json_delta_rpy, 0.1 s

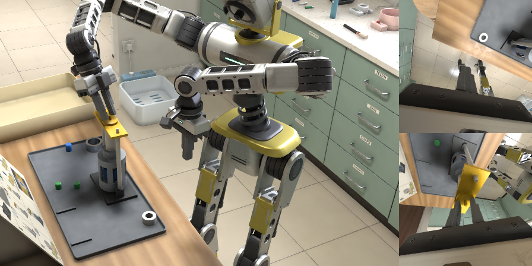R 431 -197 1101, -5 41 -91, -99 -12 0, 22. L 408 76 1080, 0 1 -100, -21 -98 -1, 0. Camera 1332 833 1909, -66 -52 -54, -64 77 4

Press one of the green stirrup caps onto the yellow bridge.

{"right": {"position": {"x": 0.0, "y": 0.0, "z": 4.5}}}
